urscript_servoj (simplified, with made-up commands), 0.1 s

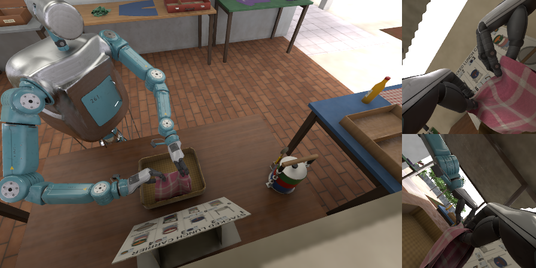R joints 24 51 -30 95 -47 18 91, 566 -235 950, 61 41 -68, 45 52 72, 0, tips 16 36 125, 21 50 125, 8 48 126. L joints 73 -6 -88 51 -6 -17 72, 639 -179 947, 50 -35 -79, -53 59 -60, 0, tips 15 -35 126, 21 -49 125, 3 -49 127. Torso joints 325. Base. Camera 824 -481 1664, -21 58 -79, 94 35 1
right: servoj([0.4262, 0.8922, -0.5264, 1.6558, -0.8235, 0.3182, 1.5889])
right: rq_move(255)
right: set_thumb([0.016, 0.036, 0.125])
right: set_index([0.021, 0.050, 0.125])
right: set_middle([0.008, 0.048, 0.126])
left: servoj([1.2702, -0.1062, -1.5428, 0.8871, -0.1015, -0.3025, 1.2590])
left: rq_move(255)
left: set_thumb([0.015, -0.035, 0.126])
left: set_index([0.021, -0.049, 0.125])
left: set_middle([0.003, -0.049, 0.127])
set_torso([0.325])
set_base([0.000, 0.000, 0.0000])

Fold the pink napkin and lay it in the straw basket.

right: servoj([0.4152, 0.9092, -0.6068, 1.7265, -0.8557, 0.2184, 1.6171])
right: set_thumb([0.018, 0.065, 0.112])
right: set_index([0.019, 0.032, 0.116])
right: set_middle([0.005, 0.039, 0.121])
left: servoj([1.3081, -0.0364, -1.6384, 1.0087, 0.0384, -0.3758, 1.2263])
left: set_thumb([0.018, -0.068, 0.112])
left: set_index([0.018, -0.031, 0.117])
left: set_middle([0.005, -0.039, 0.120])
